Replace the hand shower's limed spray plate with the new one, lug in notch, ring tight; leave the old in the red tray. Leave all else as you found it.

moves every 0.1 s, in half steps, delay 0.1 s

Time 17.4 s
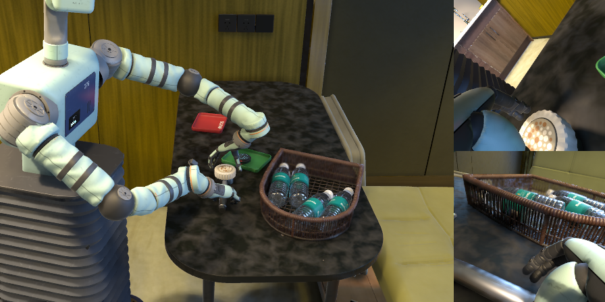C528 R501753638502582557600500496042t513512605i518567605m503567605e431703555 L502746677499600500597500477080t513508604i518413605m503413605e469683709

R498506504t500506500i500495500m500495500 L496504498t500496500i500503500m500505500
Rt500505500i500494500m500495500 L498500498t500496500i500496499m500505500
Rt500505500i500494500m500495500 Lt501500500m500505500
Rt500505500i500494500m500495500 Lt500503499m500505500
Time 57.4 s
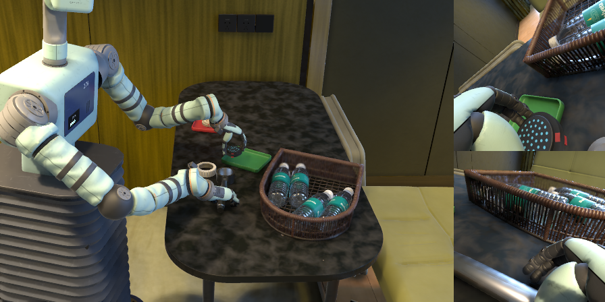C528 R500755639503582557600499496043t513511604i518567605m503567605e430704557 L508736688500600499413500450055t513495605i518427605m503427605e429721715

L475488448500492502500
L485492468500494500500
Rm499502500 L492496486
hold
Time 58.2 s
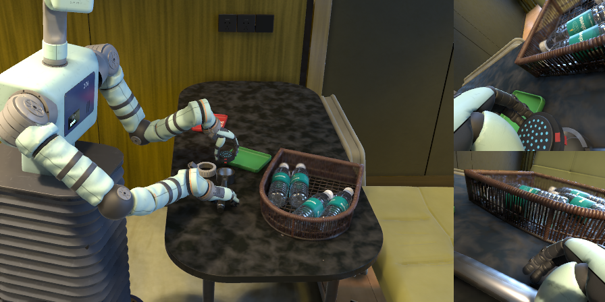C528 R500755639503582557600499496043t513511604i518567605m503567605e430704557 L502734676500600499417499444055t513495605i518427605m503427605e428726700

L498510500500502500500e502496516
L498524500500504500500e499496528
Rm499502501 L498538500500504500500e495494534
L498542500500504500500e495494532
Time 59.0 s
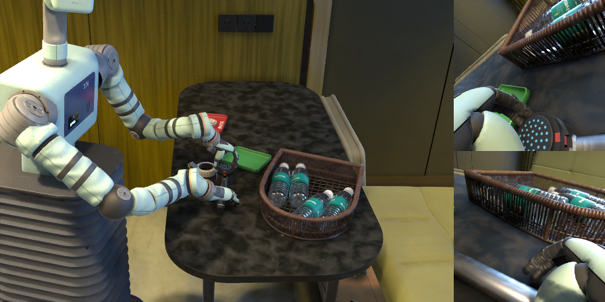C528 R500755639503582557600499496043t513511604i518567605m503567605e431704557 L502747676500600500415499447055t513495605i518427605m503427605e426725709

L500504498
L498500498
hold
hold
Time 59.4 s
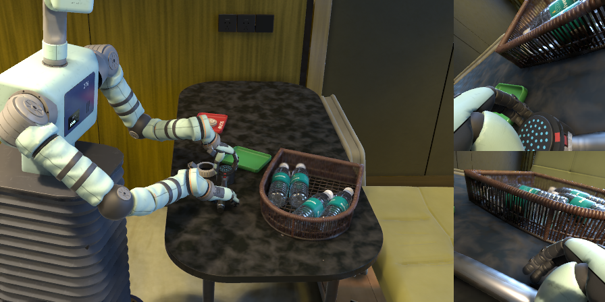C528 R500755638503582557600499496043t513511604i518567605m503567605e431704557 L502748676500600500415500447055t513495605i518427605m503427605e426725709

Lt500489500i499507500m501504500
Rm500501501 L498498500500498500500t500496500i500502500m500501500
Lt500501500i500499500m500499500
Lt500501500i500499500m500499500
L498494498t500502500i500498500m500498500
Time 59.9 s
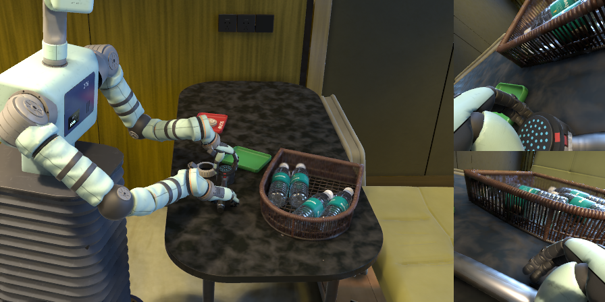C528 R500755638503582557600499496043t513511604i518567605m504567605e431704557 L502748676500600500416500446058t513497604i518425605m503426605e426725709

L498488500t500502500i500497500m500497500
L498478500t500505500i500494500m500494500
L496470502t500503500i500497500m500497500
L488468510t500507500i500493500m500493500
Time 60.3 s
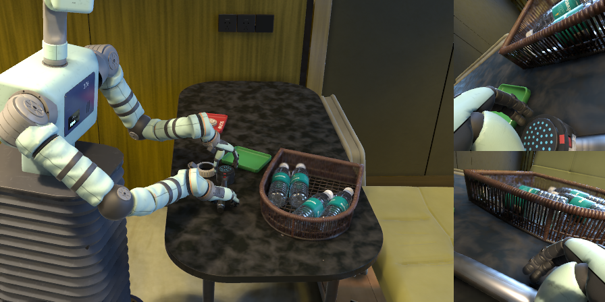C528 R501755638503582557600499496043t513511604i518567605m504567605e431704557 L502745676500600499416500446066t513500605i518421605m503422605e426725708

Rm499502500 L476474520t500508499i500493500m500491500e486502510
L459484533i500494499e470502527
L449494545502502500500
L447500547
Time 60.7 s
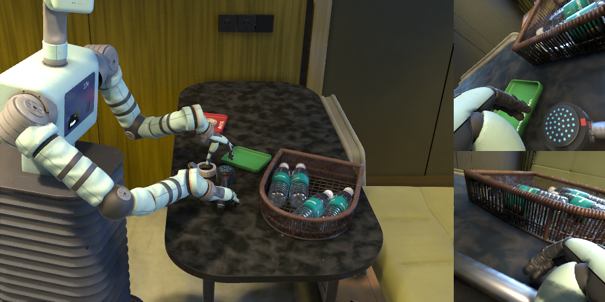C528 R501755638503582557600499496043t513511604i518567605m504567605e430704557 L495741682500600499416500446080t513508604i518414605m503413605e422726710

L451502543t500501500
L463502531502500502500
Rm499501501 L478502518
L488500508
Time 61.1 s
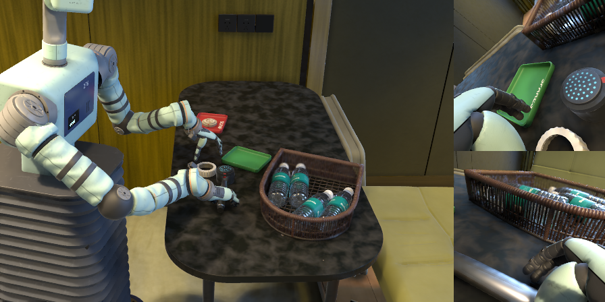C528 R500755639503582557600499496043t513511604i518567605m503568605e431704557 L486742690500600500415500447080t513509604i518413605m503412605e411725718

hold
hold
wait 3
L500498498
hold
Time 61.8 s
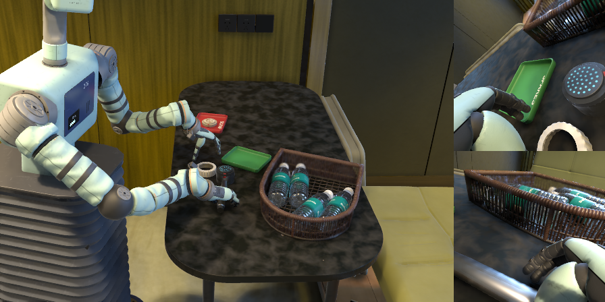C528 R501755638503582557600499496043t513511604i518567605m503567605e431704557 L485742691499600501415500447080t513509604i518413605m503412605e409725719

Rm500501500
hold
hold
L498508500
L496520500e496492520
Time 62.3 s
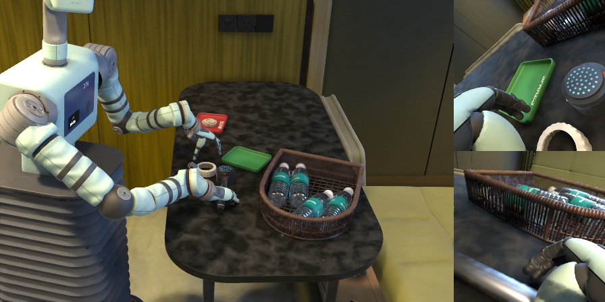C528 R501755638503582557600499496043t513511604i518567605m504567605e431704557 L486742691499600500415500447080t513509604i518413605m503412605e409725719

Rm499501501 L496534500500500498500
L496544502
L496540500
L496532500t500494501i500505501m500503500
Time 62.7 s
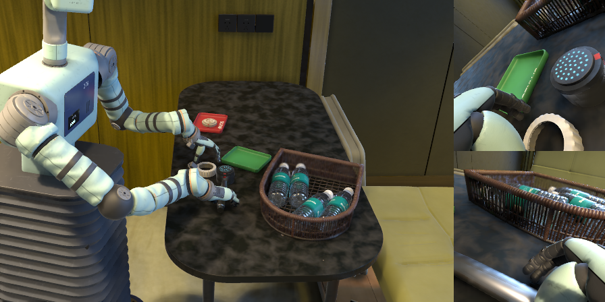C528 R500755638503582557600499496043t513511604i518567605m503567605e431704557 L485752691500600501415500447080t513509604i518413605m503412605e407723724

L498522500t500492501i500508501m500505500
L500512498m500505500
Lt500495500i500505500m500505500
Lt500501500i500499500m500505500
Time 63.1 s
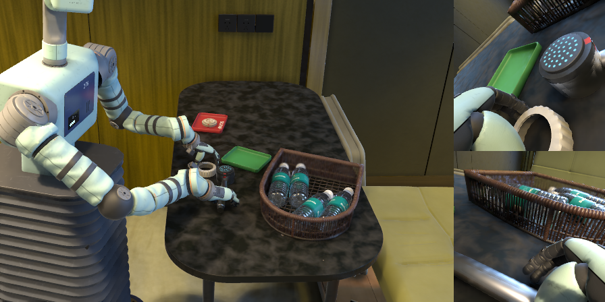C528 R501755638503582557600499496043t513511604i518567605m503567605e431704557 L485756691500600501415500447070t513502605i518420605m503417605e407723724

Lm500505500
Lm500505500
Lm500505500
L498496500t500494501i499503500m500501500
L498492500t500483501i499510501m500503500
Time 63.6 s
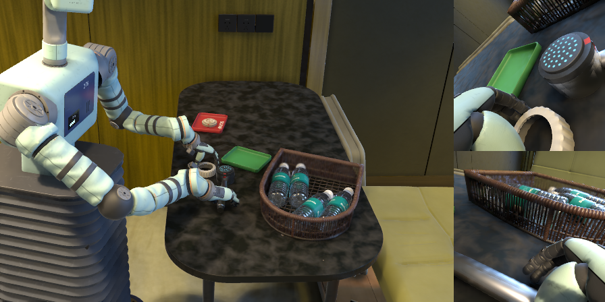C528 R501755638503582557600499496043t513511604i518567605m503567605e431704557 L485756691500600501415500447070t513504604i518419606m503423605e407723724

L498486498t501473500i499516501m500506500
L498474498t501475499i500515500m500509499e506500500
L498464500t501476499i500516500m500511499
L498456500
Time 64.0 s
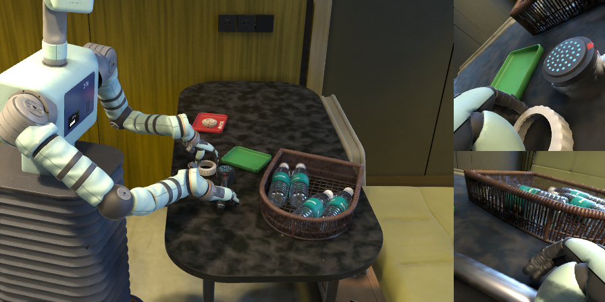C528 R501755638503582557600499496043t513511604i518567605m503567605e431704557 L485752691500600501415500447064t513499605i518422606m503422605e407723724

L500454498
L508458488500496500500m501510499
Rm500500501 L520466478500490500500
L537478465500482500500e549516433
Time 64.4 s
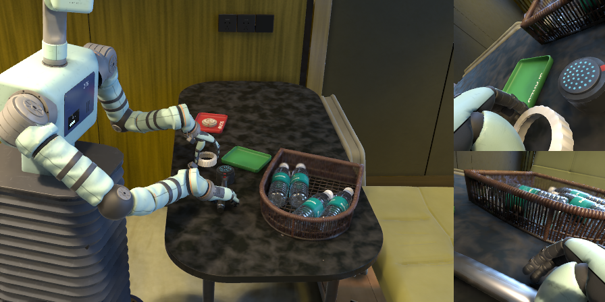C528 R500755638503582557600499496043t513511604i518567605m503567605e431704557 L486744690500600500416500446064t513499605i518422606m503422605e409725720

L549490453500478500500
L553498447500476500500
L549502451500478498500
Rm499501500 L535500465502484498500
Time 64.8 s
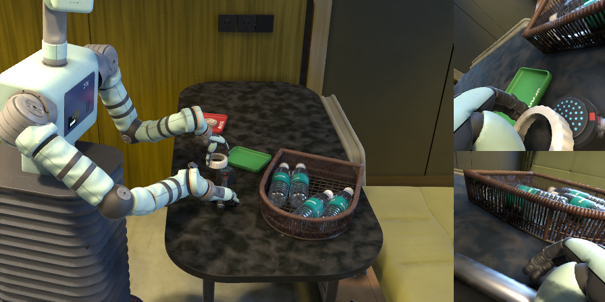C528 R501755638503582557600499496042t513511604i518567605m504566606e431704557 L498742680499600500427499432064t513499605i518422606m503422605e423728699

L520498478502490500500
L508498490
Rm499501500
L498496500498500498500
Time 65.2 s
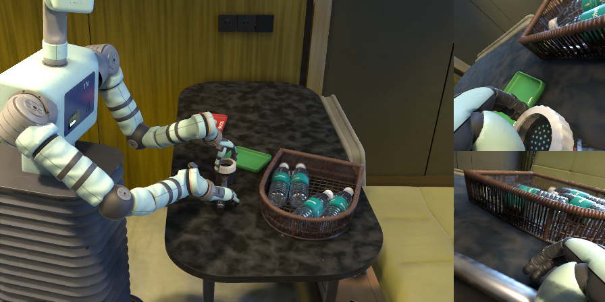C528 R501755638503582557600499496043t513511604i518567605m504567605e430704557 L502743676499600501431500427064t513499605i518422606m503422605e427727695

hold
Rt500503500i500497500m500498500
Ri500498500m500499500 L500502500
Rt500510499i500494500m500497500 L500508500
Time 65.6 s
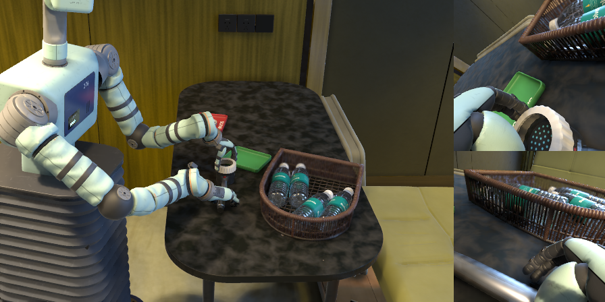C528 R501755638503582557600499496042t513512604i518566605m504567605e430704557 L502743676500600500431500427064t513499605i518422606m503422605e426727695

R496500502t501519496i500488498m500493499 L498512500
Rt502524494i500485497m500490498 L498514502
R494498502502502502500t502517495m500492498 L498512500e504498512
Rt500490502i500505501m499501501 L498506500500502500500e506496514
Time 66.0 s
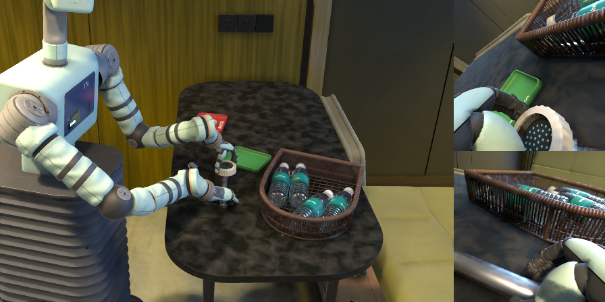C528 R500756638503582557600500496020t513526603i518558605m504560604e430704557 L502746676500600500431500427064t513499605i518422606m503422605e426727698

R496498502500502500500t499487502i499505501m499503502 L498500500500514500500
Rt499487502i499506501m499504502 L496500502500530500500
Rt500495501i500502500 L498500502500536500500
R496500502t500501500 L502500502500536500500
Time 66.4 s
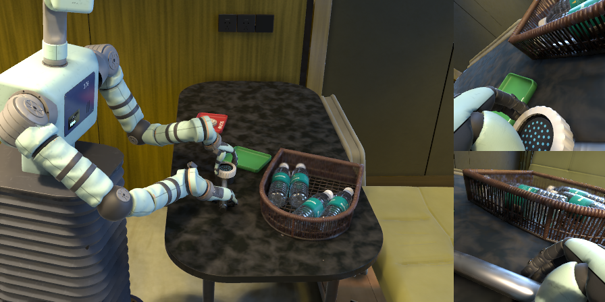C528 R500755639503582557600500494034t512515605i517563606m503561605e430705558 L502747676500600500423500436064t513500605i518422606m503422605e426726703

R496500500502502502500i500499500m500503502 L504498500500536500500e511476560
Ri500499500 L502500496500538500500
L498498494498538500500
R496502502m500503501 L496496494498536500500
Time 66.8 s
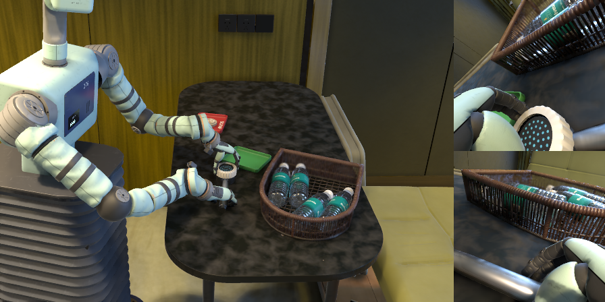C528 R500755639504582558600500493034t512516605i518563605m503562605e429705557 L503748676500600501409500459064t513500605i518422606m503422605e427721716

R494502502500502500500 L494498498500536500500
L494498502500536500500
L496498502498536500500
L500500502498534500500e507466540
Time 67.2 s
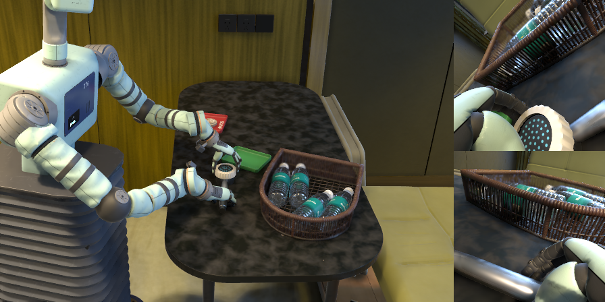C528 R499755639504582557600500492034t512516605i518562605m504563605e429706557 L502748676500600501401500486064t514500605i518422606m503422605e427716726

Rm499502501 L502498502500520500500
L500498502
Rm499501501
L500498500500500500500
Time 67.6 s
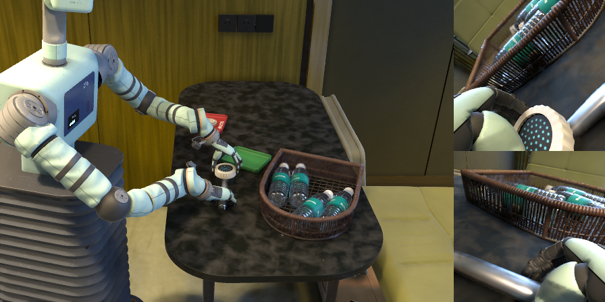C528 R499755639504582557600500492034t512516605i518562605m504563605e429706558 L502748676501600500400501502064t514500605i518422606m503423605e428711731

hold
Rt500503500i500497500m500498500 L498498500500502500500t499476499
Rt500505500i500495500m500495500 L498500500500512500500
Rt500505500i500495500 L500500500500526500500t498477500i499514501
R496502502t500505500i500494500m500495500 L500500500500548502500
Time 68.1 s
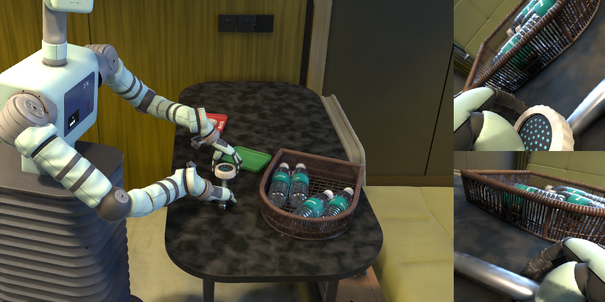C528 R499755639504582557600500492029t513519605i518559606m504561605e429706558 L502748676501600500400501509064t513500605i518422606m503423605e428710733

Rt500505500i500500499m500495500 L498500498500572502500t499478500m501509500
Rt500505500i500501500m499495500 L498500498500592502500
Rt500499500m499495500 L498502500500604502500
Rt501504499i500497500m499499500 L500500500500606500500t502478499e544450509
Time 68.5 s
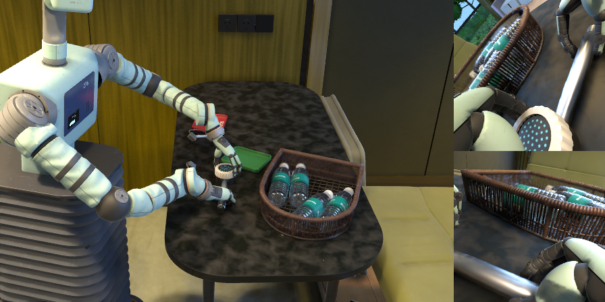C528 R499755639504582557600500492023t512523605i518559605m504557605e429706558 L502748676499600500422499562065t511500605i518422606m504422605e432698741

Rt501512496i500492498m500497498 L500500500500606500500
Rt502520493i500487496m500494498 L500500498498608502500
Rt502521493i499487496m500493498 L500500496498610502500t501479500
Ri499487496 L498500496500612500500
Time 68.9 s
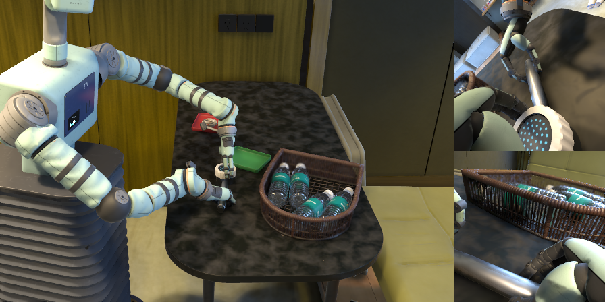C528 R499755639504582557600500492019t513524604i518557605m504557605e429706557 L502748676500600499501501600065t514500605i518422606m504423605e445692737

Rm500493498 L496500496502610500500
L496500496502610500500
L496500496502610500500
L496498496502610500500
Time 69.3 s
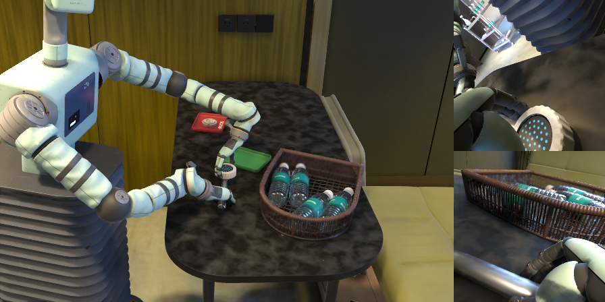C528 R499755639504582557600500493019t512524604i518556605m504557605e429706557 L502748676500600499567501574065t514501605i518423606m504423605e456691726

L496498496502608500500i499512500m500507500
L496500498502602500500
L496500498502592500500t499483500i499509500m500505499
L498498498502570498500t499494501i500503501m500502500
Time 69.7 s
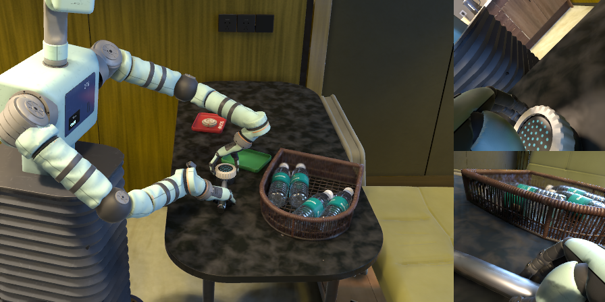C528 R499755639504582558600500493019t512524604i518556605m504557605e429706557 L502748676499600500600501506065t514501605i518423606m503423606e465688712

L498498498500546498500t500501500i500500501m501500500e510490480
L496498498500524500500t500502500i500499500m500499500
Lt499502500i500499500m500498500
Lt499502500i500498500m500497500
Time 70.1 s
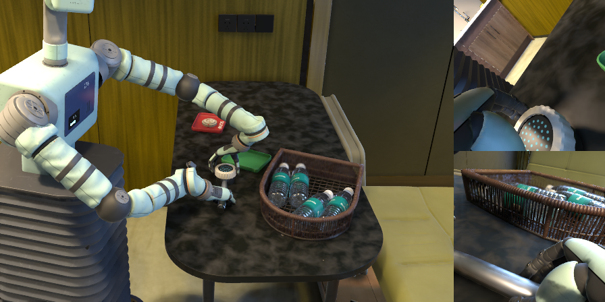C528 R499755639504582558600500493019t512524604i518556605m504557605e429706558 L502748676499600500597500477069t515504604i518421606m504422605e468686708

L498498498t499504499i500494499m500493500
Lt499504499i500494499m500492500
hold
hold
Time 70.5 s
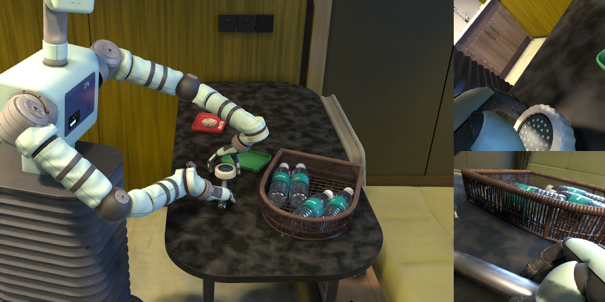C528 R499755639504582558600500493019t512524604i518556605m504556605e429706557 L502748676500600500597500477080t514507604i518415605m504414606e468686708

L502474502500484500500t499501500i500499500
L504454504500464500500t499503500i500497499m500497500
L502466502500438500500
L500486500500412500500
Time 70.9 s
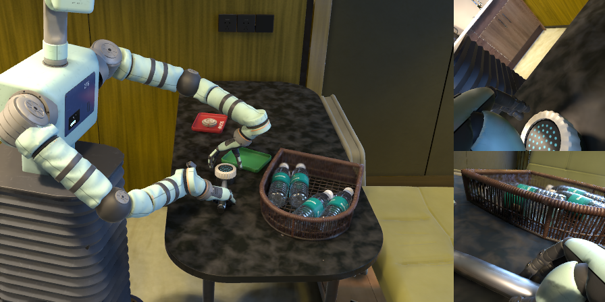C528 R499755639504582558600500493019t512524604i518556605m504556605e429706558 L502743676500600500600500496080t513510603i518412605m504412606e468683710

L498496500500398500500
L498498500500394500500
L498498500500394500500
L498496500498394500500
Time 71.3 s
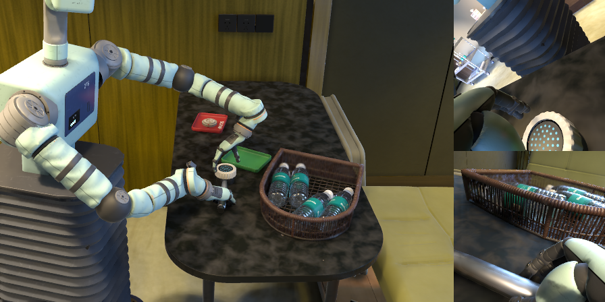C528 R499755639504582558600500493019t512524604i518556605m504556604e429706557 L503743676500600501575500566080t513511603i518413605m504410605e462684722

L498496500498392500500
L498498500500392498500
L498498500500392498500
L496498500500392498500
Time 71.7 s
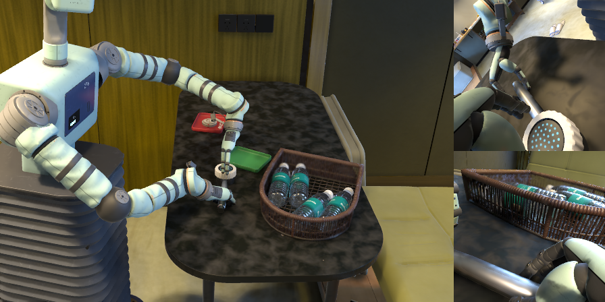C528 R499755639504582558600500493019t512524604i518556605m504556605e429706557 L503743676499600501503499600080t513511603i518413605m504410605e450684738

L496498500500394498500
L496498496498398498500e470500523
L494498494498398498500e466544505
L496498496498394498500
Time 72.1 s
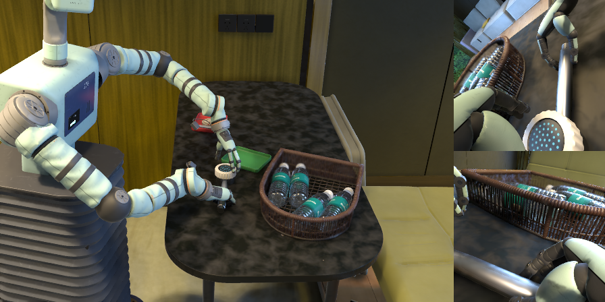C528 R499755639504582558600500493019t512524604i518556605m504556605e429706557 L502743676499600501431498572080t513511603i518413605m504410605e441680746

L500496500500390498500
L502496500502390498500
L500496498502390498500
L500496498502392498500
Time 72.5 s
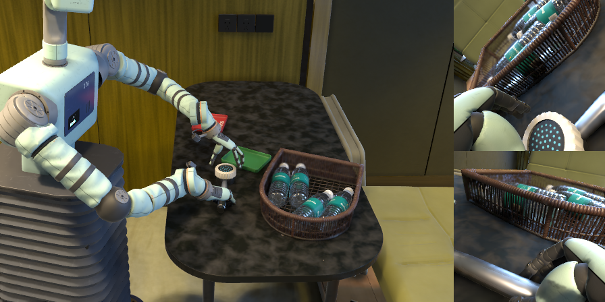C528 R499755639504582558600500492019t512524604i518556605m504556605e429706557 L502743676499600499400499498080t513511603i518413605m504410605e437695741

L498496498504404498500
L498498498504418498500t500493502i500502501m500502500
L496516498504442500500t500490501i500504500m500505499
L496534498504464500500i500504500m500505500
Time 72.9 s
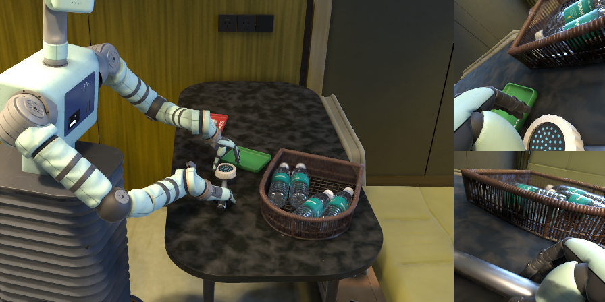C528 R499755639504582558600500493019t512524604i518556605m504556605e429706558 L503743676501600498423499436080t513508604i518414605m504411605e439712721

L496528500502482500500t500495500i500504500m500505500
L496510500502494500500t500501500i500504500m500506500
Li500505500
Li500504500m500505500
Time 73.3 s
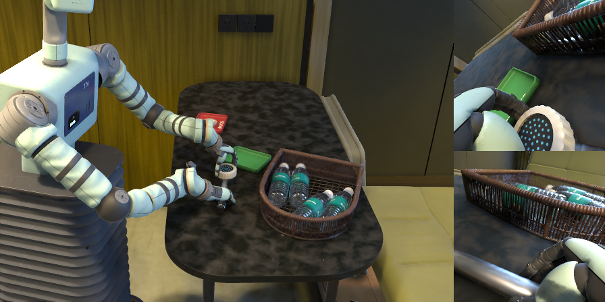C528 R499755639504582558600500492019t512524604i518556605m504556605e429706558 L502748676500600500432500427071t513503604i518420606m504419605e437717715

L498496498500504500500i500499500m500505500
L498496498500522500500m500505500
L500498500500544500500m500501500
L500498500500570500500t500490501i500506500m500502500
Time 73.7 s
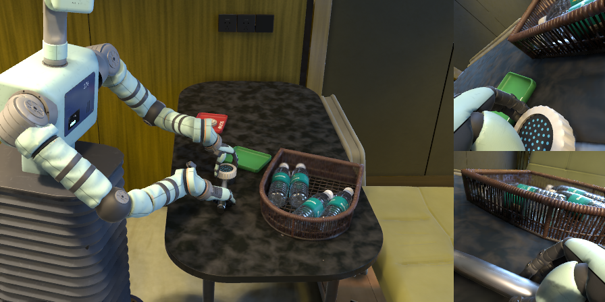C528 R499755639504582558600500493019t512524604i518556605m504556605e429706558 L502748676500600500423500436070t513504604i518420605m503423605e437715717

L500496498498590500500t501480502i500513501m500506500
L500496498498602502500t501473500i499518500m500509499
L500496498500608502500
L500496498498604500500m501510499
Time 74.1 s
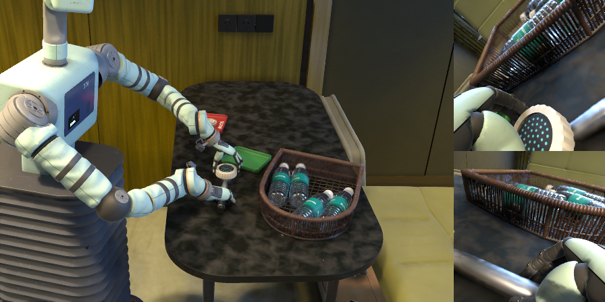C528 R499755639504582558600500492019t512524604i518556605m504556605e429706558 L503748676499600500400500499064t513500605i518422606m503423605e439700736

L500496496498596500500
L498496496498592500500
L498496496498588502500
L500496498500588502500
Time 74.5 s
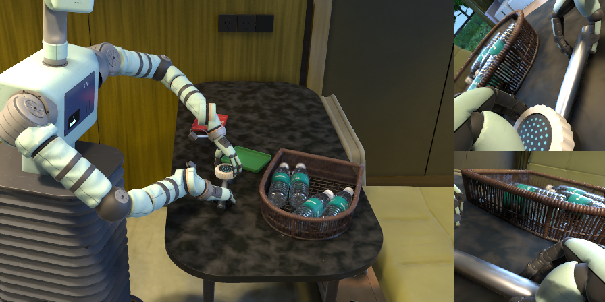C528 R499755639504582558600500492019t512524604i517556605m504556605e429706557 L503748676500600500425500566064t512500605i517423606m503423605e441683745

L502496498500590500500
L502496496500594500500
L498496494498602500500
L496496494498608500500
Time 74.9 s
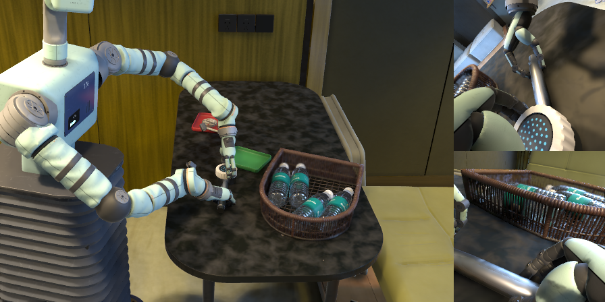C528 R499755639504582558600500492019t513524604i518556605m504556604e429706557 L503748676500600501484499599064t514500605i517423606m503424605e447678742

L496496494500610500500t499476499
L494496494502612500500
L494496496502612500500
L494496496502612500500
